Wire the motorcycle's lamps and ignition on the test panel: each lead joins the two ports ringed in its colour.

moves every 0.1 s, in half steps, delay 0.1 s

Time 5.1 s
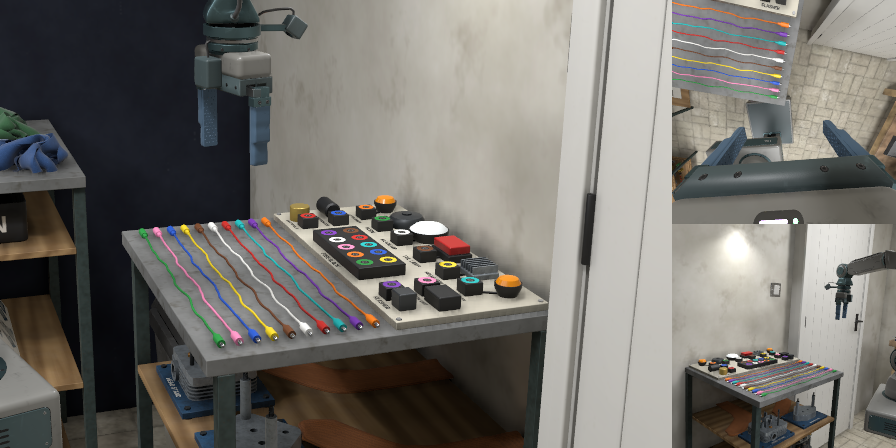C517 R471584594500600500560500420110e384517577

hold
B500500502
B500500508
B500500516
B500500526
B500500534
B500500542
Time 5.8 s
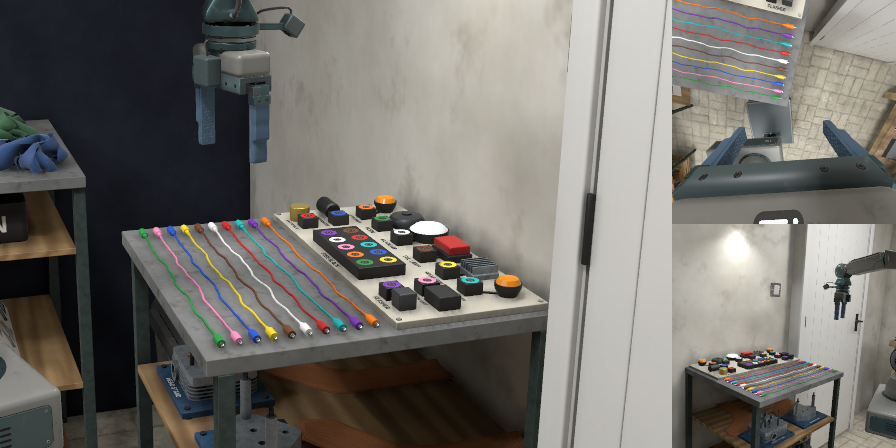C517 R470584598500600500563500422110e384517577

R499500503 B500500548
B500500555
B500500561
B500500568
B500500573
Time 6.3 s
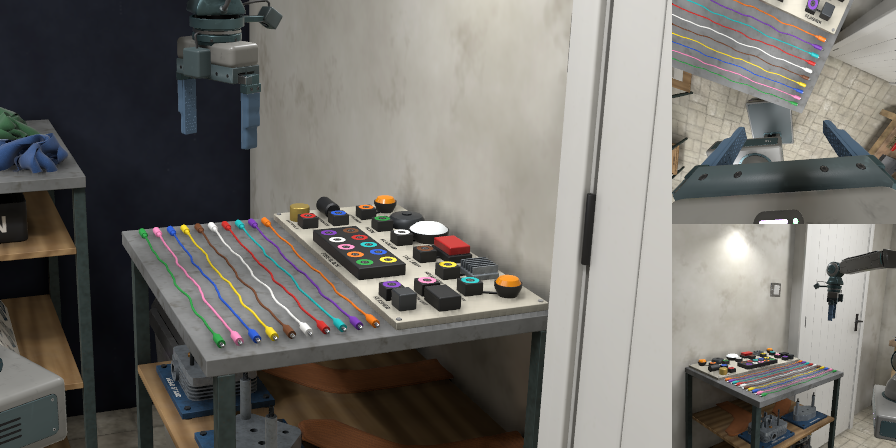C517 R463584616500600500575500434110e382517580

B500500578
B500500581
B500500585
B500500588
B500500590
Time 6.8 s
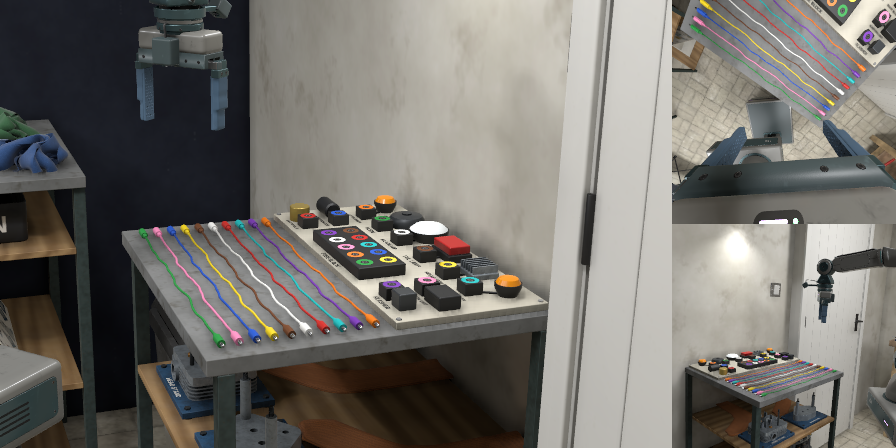C517 R444584642500600500592500460110e377517585

R498500501 B500500591
B500500590
B500500590
B500500588
B500500587
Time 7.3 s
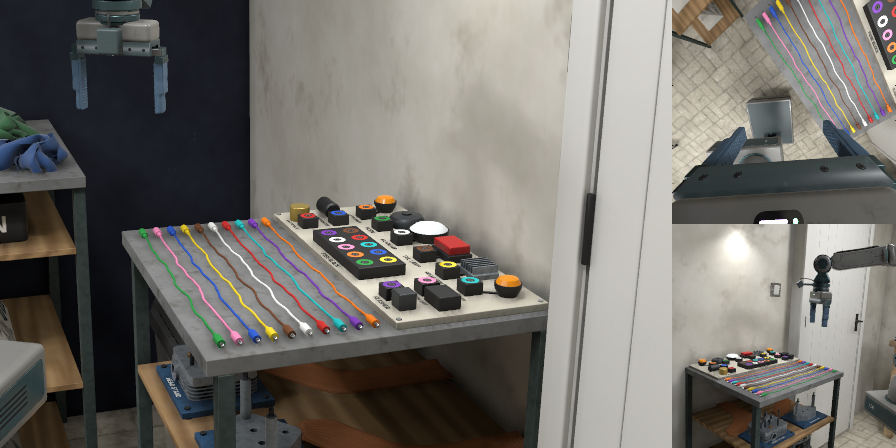C517 R419584661500600500599500487110e372517587

B500500583
B500500580
B500500575
R502500499 B500500570
B500500563
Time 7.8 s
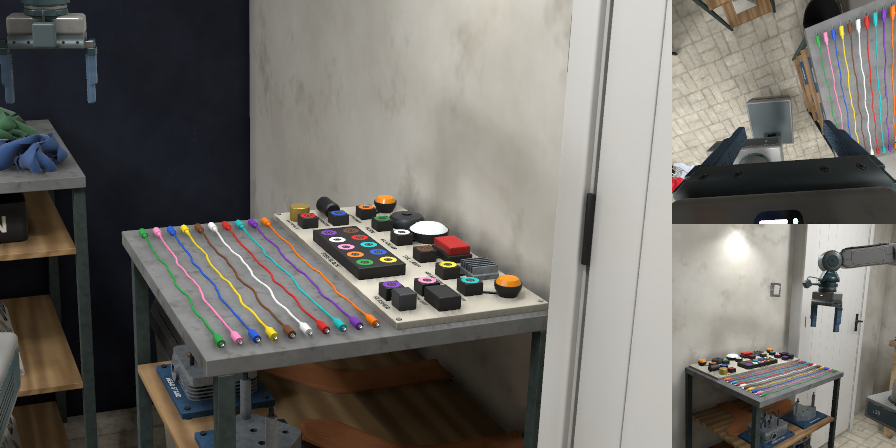C517 R390584673500600500599500516110e366517588

B500500557
B500500550
B500500543
B500500535
R503500501 B500500527
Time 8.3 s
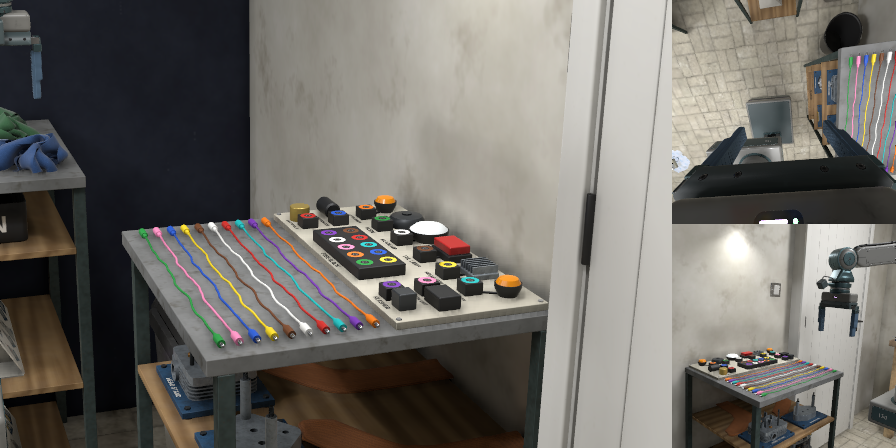C517 R369584675500600500594500535110e362517587

B500500519
B500500511
B503500504
B512500500
B526500499
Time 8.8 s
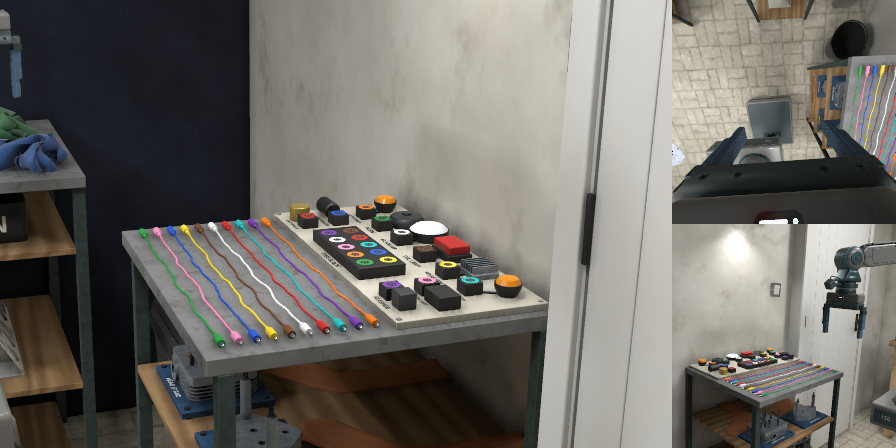C517 R363584676500600500591500541110e360517589

B541500499
B553500500
B561500500
B564500501
B564500501
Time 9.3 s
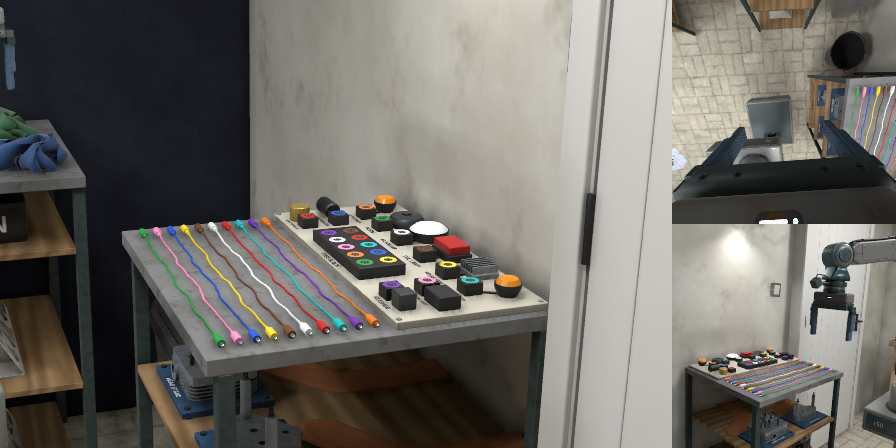C517 R355584695500600500591500541110e352517607

B560500501
B552500501
B540500501
R503498496 B526500501
B512500500
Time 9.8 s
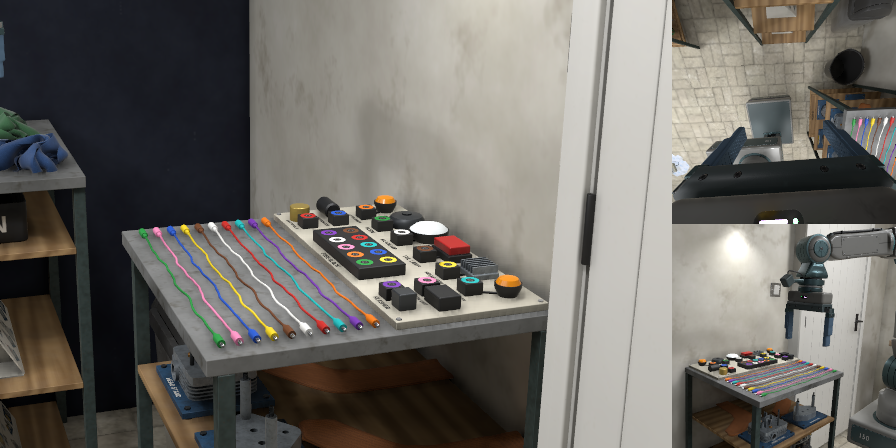C517 R342584722500600500591500541110e340517635

B502500497
B499500491
B500500484
B501500476
B501500470
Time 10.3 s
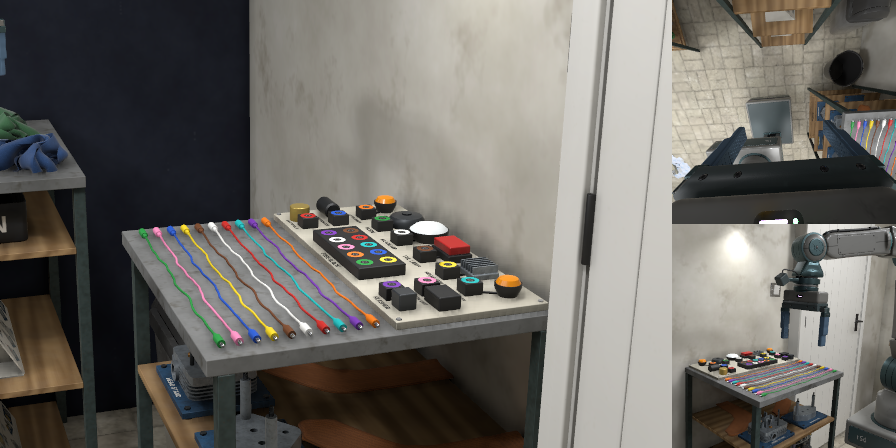C517 R344584723500600500592500539110e340517635

B502500464
B502500458
R501500502 B503500453
B502500447
B503500442
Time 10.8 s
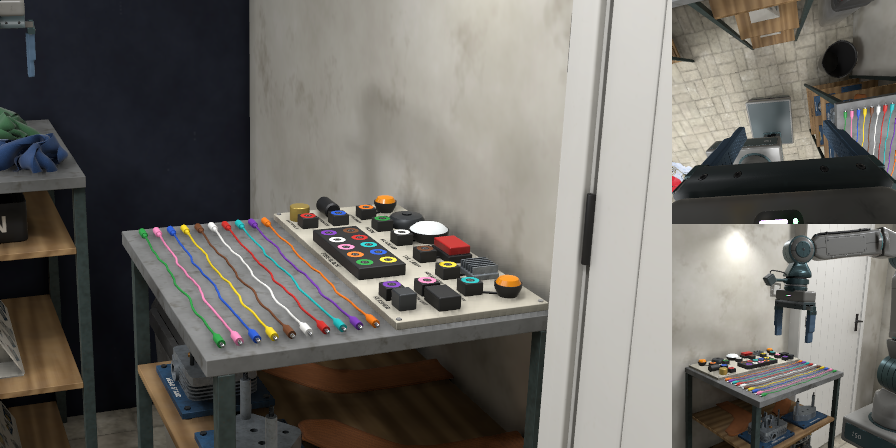C517 R358584724500600500596500527110e342517637

B503500437
R502500499 B503500433
B503500428
B504500423
B504500419
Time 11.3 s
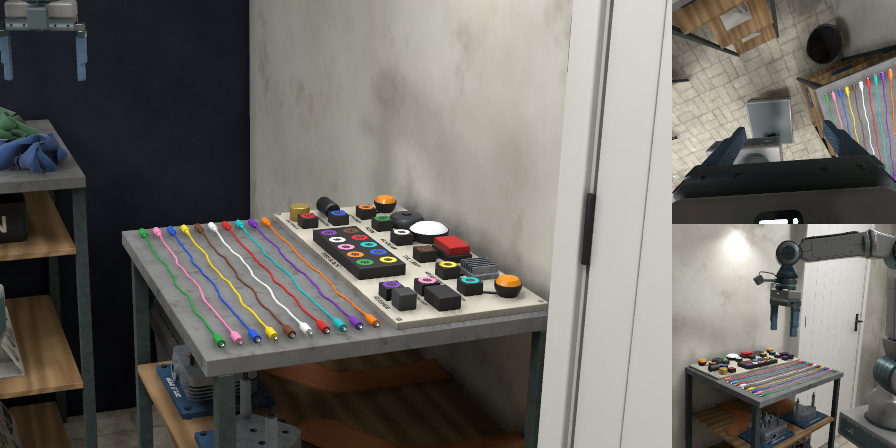C517 R384584718500600500600500502110e348517638

B504500417
B504500414
B504500412
B504500409
B504500408
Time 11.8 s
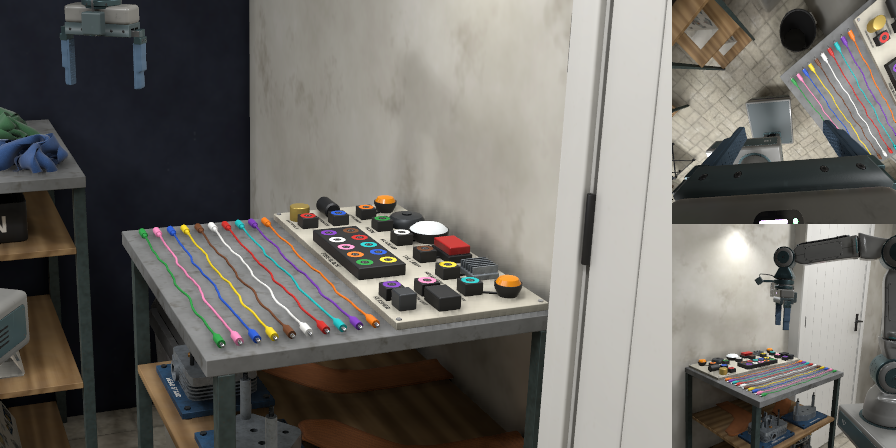C517 R412584705500600500596500473110e354517638

B505500407
B505500407
B505500406
B504500407
B504500408
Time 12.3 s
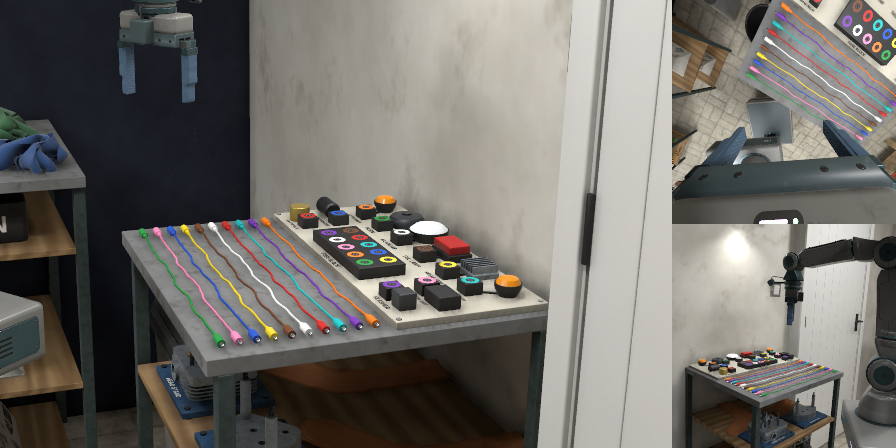C517 R437584681500600500583500444110e361517636

B504500410
B504500412
B504500415
B504500418
B504500421
